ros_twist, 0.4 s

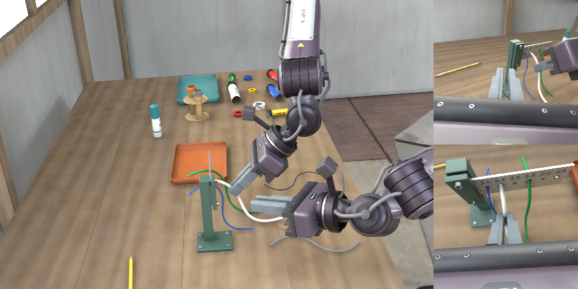R 622 -263 93, 53 -40 -74, -60 -80 0, 5. L 667 -126 140, 40 -90 -17, -92 -40 0, 7. Camera 1176 525 674, -49 -75 -44, -82 57 -6

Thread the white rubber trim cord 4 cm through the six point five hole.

right_twist: {linear: {x: 0.019, y: -0.014, z: 0.026}, angular: {x: 0.17, y: 0.25, z: 0.03}}
right_gripper: {position: 0.000}
left_twist: {linear: {x: 0.000, y: 0.000, z: 0.000}, angular: {x: 0.00, y: 0.00, z: 0.00}}
left_gripper: {position: 0.009}
